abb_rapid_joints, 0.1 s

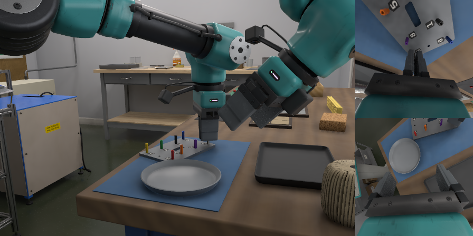R joints -4 48 71 25 68 89, 703 -133 113, -13 67 -73, 98 -1 -18, 94. L joints -19 75 39 -20 74 161, 825 17 31, 0 0 -100, 70 72 0, 6. Camera 249 -349 224, 77 60 -22, 62 -79 -2
T_ROB_R: MoveAbsJ [-4.0,48.5,71.4,24.9,68.5,88.8], vmax, fine, tool0;
T_ROB_R: g_MoveTo 94.0;
T_ROB_L: MoveAbsJ [-18.7,75.0,38.8,-19.8,74.1,161.5], vmax, fine, tool0;
T_ROB_L: g_MoveTo 5.8;

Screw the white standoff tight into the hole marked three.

T_ROB_L: MoveAbsJ [-18.7,74.9,38.9,-19.9,74.0,142.9], vmax, fine, tool0;
T_ROB_L: g_MoveTo 3.9;
